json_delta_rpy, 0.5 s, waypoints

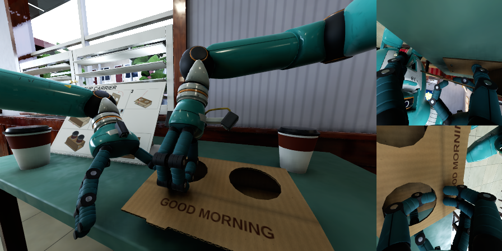R 360 -52 39, -34 22 -91, -76 51 41, 12, tips 0 -15 129, 12 15 130, -12 14 130. L 386 14 25, -64 -44 -63, 64 -75 -12, 126, tips 0 75 146, 12 -74 147, -12 -74 147. Base. Camera 178 -22 169, 96 -23 -14, -23 -97 0

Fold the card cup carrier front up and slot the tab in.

{"right": {"position": {"x": -16.6, "y": 11.7, "z": 5.5}, "rotation": {"roll": 10.1, "pitch": 14.8, "yaw": 1.3}, "grip": 0.11, "thumb": {"thumb_x": 0.0, "thumb_y": -0.1, "thumb_z": 0.0}, "index": {"index_x": 0.0, "index_y": -0.3, "index_z": -0.3}, "middle": {"middle_x": 0.0, "middle_y": 2.0, "middle_z": 2.1}}, "left": {"position": {"x": -2.1, "y": 1.9, "z": -8.0}, "rotation": {"roll": 2.7, "pitch": 1.8, "yaw": 0.0}, "grip": 0.92, "thumb": {"thumb_x": 0.0, "thumb_y": -5.9, "thumb_z": 2.0}}, "base": {"forward": 0.0, "left": 0.2, "turn_left": 0.0}}
